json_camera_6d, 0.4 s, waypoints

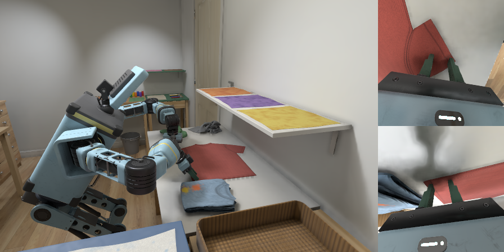R 30 247 1064, 58 73 36, -18 -32 93, 35. L -96 163 1324, 2 95 33, -100 -1 10, 35. Base. Camera 598, -1 -95 -33
{"right": {"position": [0.030, 0.247, 1.064], "rotation": [-0.795, 0.604, 0.054, -0.177, -0.317, 0.932], "gripper": 0.035}, "left": {"position": [-0.096, 0.163, 1.324], "rotation": [-0.097, 0.327, -0.940, -0.995, -0.014, 0.097], "gripper": 0.035}, "base": [0.000, 0.000, 0.000]}

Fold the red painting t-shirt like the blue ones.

{"right": {"position": [0.031, 0.249, 1.069], "rotation": [-0.800, 0.598, 0.054, -0.177, -0.322, 0.930], "gripper": 0.026}, "left": {"position": [-0.096, 0.166, 1.325], "rotation": [-0.097, 0.326, -0.940, -0.995, -0.014, 0.098], "gripper": 0.027}, "base": [0.000, 0.000, 0.000]}
